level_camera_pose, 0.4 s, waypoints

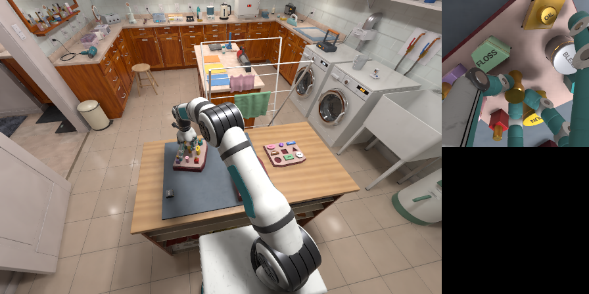R -182 741 638, 1 100 -1, 100 -1 -7, 17, tips 0 -16 146, 89 -29 146, 9 14 146, -10 14 146, -89 -29 145. Base. Camera 839, 0 76 65, 100 0 0
R454685410501600499600499493017t500500500i500500500m500500500r500500500l500500500 B500500500

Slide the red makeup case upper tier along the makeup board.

R454685410501600499600499493020t500498500m501501500r500501500
